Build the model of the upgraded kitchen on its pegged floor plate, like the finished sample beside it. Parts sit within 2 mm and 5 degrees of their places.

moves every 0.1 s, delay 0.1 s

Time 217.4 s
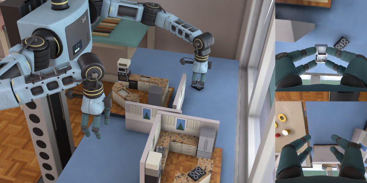C535 R468666438500600500527500596050t519467631i519533631m481533631r481467631e395622417 L570704552500600500521500598018t519517608i519483608m481483609r481518608e515640605

hold
hold
hold
L499489501
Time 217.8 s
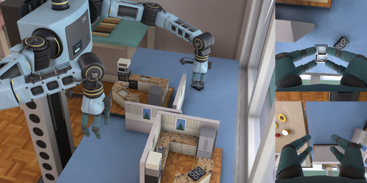C535 R468666438500600500527500596050t519467631i519533631m481533631r481467631e395622417 L569704552500600500521500598018t519517608i519483608m481483609r481518608e515640605

L498476501500501500500
L495457501500503500500
L492444502500505500500
L488438502499508500500
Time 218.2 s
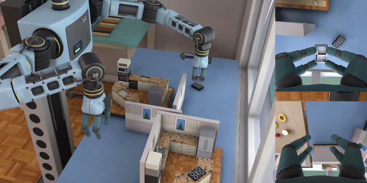C535 R468666438500600500526500596050t519467631i519533631m481533631r481467631e395622417 L569695552500600500523500597018t519517608i519483608m481483609r481518608e515637607

L485442504499512501500
L480457504499520502500
L475473505500528502500
L469487506500538503500
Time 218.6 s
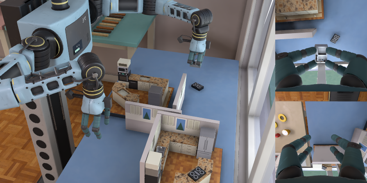C535 R468666438500600500527500596050t519467631i519533631m481533631r481467631e395622417 L564678553499600499538501592018t519517608i519483608m481483609r481518608e515630611

L466494506499547503500
L464498506499554504500
L465499506500557504500
L467500506501558504500
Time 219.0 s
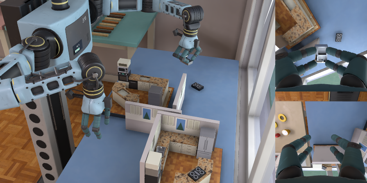C535 R468666438500600500526500596050t519467631i519533631m481533631r481467631e395622417 L553675555497600500580503559018t519517608i519483608m481483609r481518608e513629618

L468501506501558504500
L469504506501558504500
L469507505502558504500
L469509505502558503500
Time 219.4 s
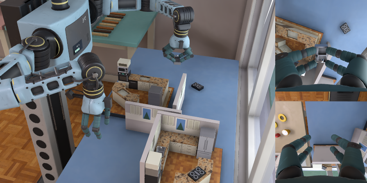C535 R468666438500600500527500596050t519467631i519533631m481533631r481467631e395622417 L542676557494600505600506496018t519517608i519483608m481483609r481518608e512630622

L469510505503558502500
L469511505503558502500
L468512506503558502500e496499509
L467512506503558501500
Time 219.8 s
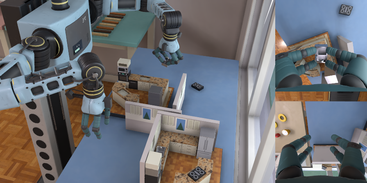C535 R468666438500600500526500596050t519467631i519533631m481533631r481467631e395622417 L532680558498599511574509434018t519517608i519483608m481483609r481518608e510631625

L465513506503558500500
L462513506503557500500
L460516507503555500500
L461523507503547499500
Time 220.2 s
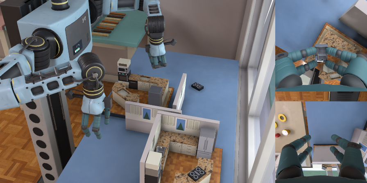C535 R468666438500600500526500596050t519467631i519533631m481533631r481467631e395622417 L520684560507599514517512402018t519517608i519483608m481483609r481518608e509631628

L464531507502538499500
L474534505501524500500
L484532504500513500500
L493521502
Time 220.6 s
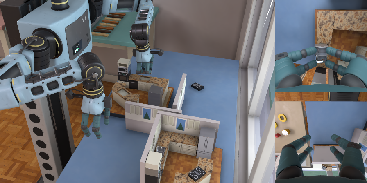C535 R468666438500600500526500596050t519467631i519533631m481533631r481467631e395622417 L510693562513598512477515404018t519517608i519483608m481483609r481518608e506634631

hold
L499503501500500500500
hold
L499500501
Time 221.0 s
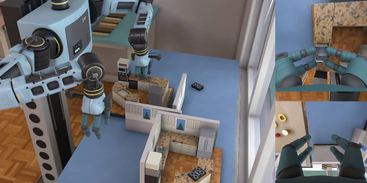C535 R468666438500600500526500596050t519467631i519533631m481533631r481467631e395622417 L509698562514598511473515405018t519517608i519483608m481483609r481518608e506637632

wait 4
L499502500500500502500
L499504500501500503500
L500505500
L500505500
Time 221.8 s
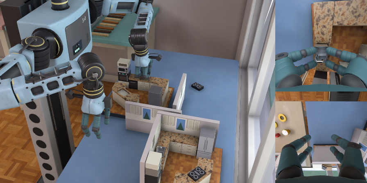C535 R468666438500600500526500596050t519467631i519533631m481533631r481467631e395622417 L508699562512599512473515405018t519517608i519483608m481483609r481518608e506637631

L497503499m500508494
L495502498
L494501498498500502500
L495501499496500504500
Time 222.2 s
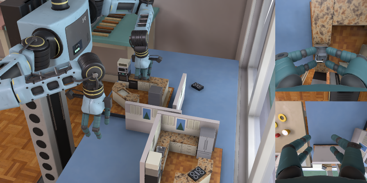C535 R468666438500600500526500596050t519467631i519533631m481533631r481467631e395622417 L508700562511599513473515405018t519517608i519483608m481483608r481518608e506638631

L498502500494500506500
L499503501492500508500
L500503502492500509500
L500503502493500508500
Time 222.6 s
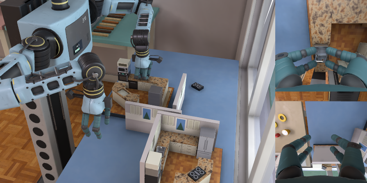C535 R468666438500600500526500596050t519467631i519533631m481533631r481467631e395622417 L507701561506599508473510404018t519517608i519482608m481483608r481518608e504638633

L501503502
L502503502
L502503502499500501500
L501503503
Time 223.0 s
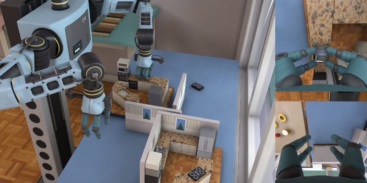C535 R468666438500600500527500596050t519467631i519533631m481533631r481467631e395622417 L508702562498600501472500404018t519517608i519482608m481483608r481518608e502638637

hold
hold
hold
L500500501t500498499i500504498m500504497r500496498
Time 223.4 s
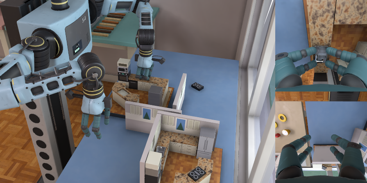C535 R468666438500600500527500596050t519467631i519533631m481533631r481467631e395622417 L508703562497600500472500404018t519517608i519483608m481483608r481518608e502638637

L500499501t500500501i500500501m500499500r500500499
L500498501t500502500i500498500m500498500r500502500
Lt500505500i500495500m500495500r500505500
L499497501t500506500i500494500m500494501r500506501
L499495501t500505501i500495501m500494501r500505501
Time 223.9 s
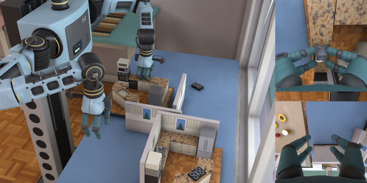C535 R468666438500600500526500596050t519467631i519533631m481533631r481467631e395622417 L508702562497600500472500404022t519519608i519481608m481481608r481519608e502638637

L501484501i500496501
L504472501500498500500r500502501
L511463502500493500500t500501500
L519462504500486500500
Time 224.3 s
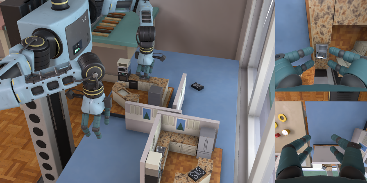C535 R468666438500600500526500596050t519467631i519533631m481533631r481467631e395622417 L509698562497600500473500404032t519524609i519476609m481476609r481524609e502636638

L532471505500474500500e502486500
L542481507500461499500
L546490508500452499500
L546495508500446499500
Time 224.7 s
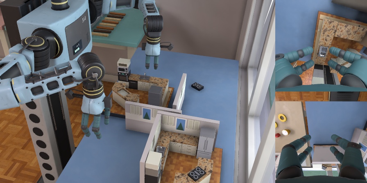C535 R468666438500600500526500596050t519467631i519533631m481533631r481467631e395622417 L516688563497600500492500400033t519525609i519475609m481475609r481524609e502632638

L544497507501444499500
L541498507501443499500
L539499506501443499500
L539502506501443499500
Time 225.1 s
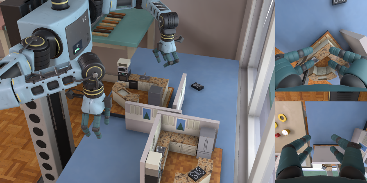C535 R468666438500600500527500596050t519467631i519533631m481533631r481467631e395622417 L534686566498600499559500419033t519525609i519475609m481475609r481524610e503631636

L539509506501443499500e508502488
L539517506501443499500e508503487
L540523506501443499500
L541527507501443499500
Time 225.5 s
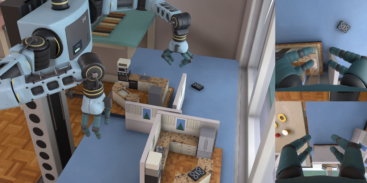C535 R468666438500600500527500596050t519467631i519533631m481533631r481467631e395622417 L547688567499600499596501474033t519525609i519475609m481475609r481524610e506632632

L545531508501443499500
L548534508501445499500
L547541507501454499500
L541546507501464498500
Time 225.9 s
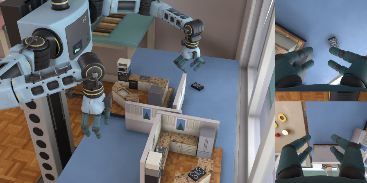C535 R468666438500600500527500596050t519467631i519533631m481533631r481467631e395622417 L562698570498600500592502539033t519525609i519475609m481475609r481524610e510636624

L528545505501478498500
L515537503500489498500
L506524502500496498500
hold
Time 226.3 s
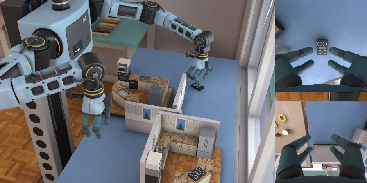C535 R468666438500600500527500596050t519467631i519533631m481533631r481467631e395622417 L573711571498600500575501566033t519525609i519475609m481475609r481524610e512642614

hold
hold
hold
hold
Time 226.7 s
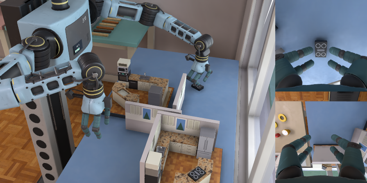C535 R468666438500600500527500596050t519467631i519533631m481533631r481467631e395622417 L574716571500600500574500567033t519525609i519475609m481475609r481524610e512643613

hold
L499507500
L499515500
L499518500
L499516500500501500500
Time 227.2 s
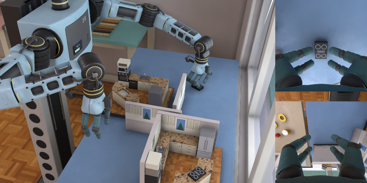C535 R468666438500600500527500596050t519467631i519533631m481533631r481467631e395622417 L574719571500600500574500567033t519525609i519475609m481475609r481524610e512644612

L499510500
hold
hold
hold
